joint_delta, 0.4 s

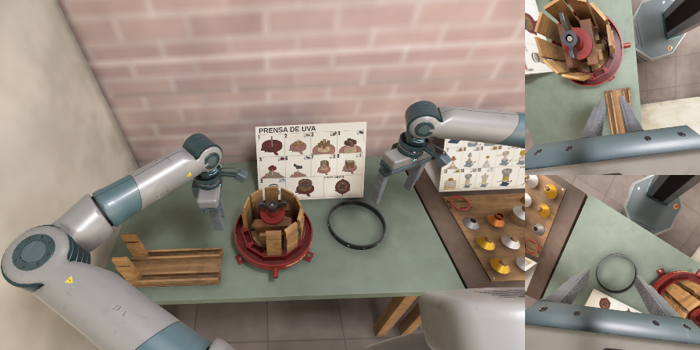R joints 110 43 -98 112 106 -90 54, 546 -210 248, 0 0 -100, -24 97 0, 108. L joints 113 55 -102 112 -76 91 -41, 541 310 242, 0 0 -100, -99 13 0, 32. Torso joints 650. Base. Camera 30 228 925, 70 -7 -71, -15 -99 -5

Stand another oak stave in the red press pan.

L471593490366446525277500 B500500500
